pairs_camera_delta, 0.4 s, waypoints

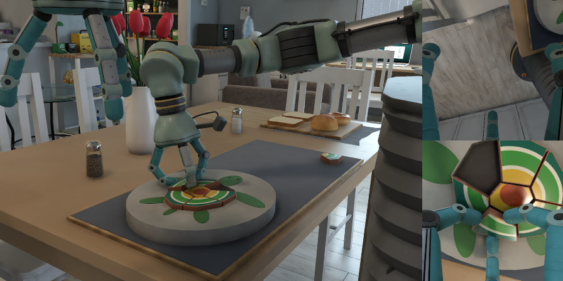R -49 89 861, 18 96 19, -68 26 -69, 33, tips 0 -24 132, 22 12 132, -22 13 132. L -146 -51 492, -2 96 26, 40 -23 89, 142, tips 0 82 147, 71 -41 147, -71 -41 147. Base. Camera 360, 2 -96 -26

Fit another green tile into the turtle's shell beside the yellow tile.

R: position x=+0 y=+2 z=+1 grip=+6 thumb thumb_x=+0 thumb_y=-3 thumb_z=+0 index index_x=+2 index_y=+1 index_z=+0 middle middle_x=-2 middle_y=+1 middle_z=+0 | L: position x=+0 y=+0 z=+0 rotation rx=-0.1 ry=+0.0 rz=+0.0 | base forward=+0 left=+0 turn_left=+0.0
